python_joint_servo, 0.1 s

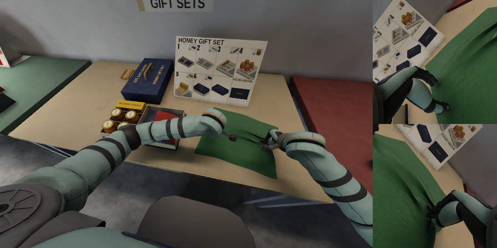R joints 24 47 -22 125 55 -103 81, 469 -244 12, 1 0 -100, 100 -7 1, 0, tips 12 34 104, 17 37 104, 3 39 105. L joints 59 21 -55 106 59 -120 111, 483 -13 29, 0 0 -100, -100 6 0, 52, tips 13 -7 105, 18 -72 106, 4 -71 105. Torso joints 201. Base. Camera 161 18 512, 56 16 -81, 22 -97 -4
right.servo_j([0.423, 0.828, -0.389, 2.184, 0.967, -1.791, 1.420])
right.gripper.move(0.000)
right.move_thumb(0.012, 0.034, 0.104)
right.move_index(0.017, 0.037, 0.104)
right.move_middle(0.003, 0.039, 0.105)
left.servo_j([1.032, 0.369, -0.967, 1.854, 1.031, -2.086, 1.929])
left.gripper.move(0.052)
left.move_thumb(0.013, -0.007, 0.105)
left.move_index(0.018, -0.072, 0.106)
left.move_middle(0.004, -0.071, 0.105)
torso.move(0.201)
base.move(0.000, 0.000, 0.000)

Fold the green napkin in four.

right.servo_j([0.419, 0.827, -0.392, 2.178, 0.958, -1.778, 1.413])
right.move_thumb(0.015, 0.052, 0.096)
right.move_index(0.016, 0.027, 0.099)
right.move_middle(0.004, 0.034, 0.102)
left.servo_j([1.035, 0.369, -0.961, 1.855, 1.040, -2.095, 1.929])
left.move_thumb(0.012, -0.007, 0.104)
left.move_index(0.018, -0.072, 0.105)
left.move_middle(0.003, -0.071, 0.105)
